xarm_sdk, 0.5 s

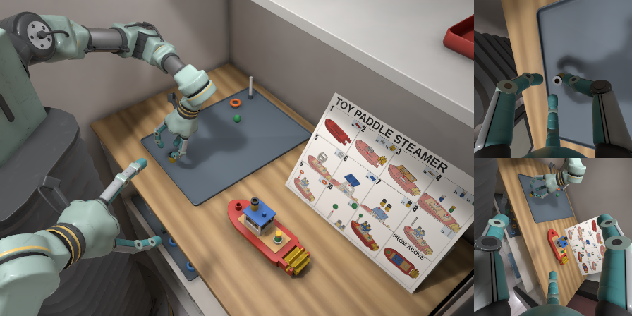R 369 -36 327, 7 84 -53, 96 8 26, 142, tips 0 -82 147, 71 41 147, -71 41 147. L 268 345 67, -40 -9 -91, 25 95 -21, 37, tips 0 26 147, 23 -14 147, -23 -13 147. Base. Camera 660 -371 881, -17 65 -74, 97 25 -1
right.set_servo_cartesian([368.8, -35.9, 326.6, 154.2, -53.7, 116.1])
right.set_gripper_position(850)
right.move_thumb(0.0, -81.8, 146.7)
right.move_index(70.7, 40.8, 146.7)
right.move_middle(-70.7, 40.8, 146.7)
left.set_servo_cartesian([267.9, 345.3, 66.7, -167.3, -21.0, 160.3])
left.set_gripper_position(223)
left.move_thumb(0.0, 26.5, 146.9)
left.move_index(23.0, -13.5, 146.7)
left.move_middle(-23.0, -13.3, 146.5)
base.move(0.0, 0.0, 0.0)

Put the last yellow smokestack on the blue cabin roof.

right.set_servo_cartesian([368.8, -35.8, 326.7, 154.0, -53.7, 116.2])
left.set_servo_cartesian([257.6, 342.0, 44.0, -167.3, -21.0, 160.3])
left.move_thumb(0.0, 26.6, 146.9)
left.move_index(23.1, -13.7, 146.6)
left.move_middle(-23.2, -13.2, 146.5)
base.move(0.1, -0.1, 0.0)
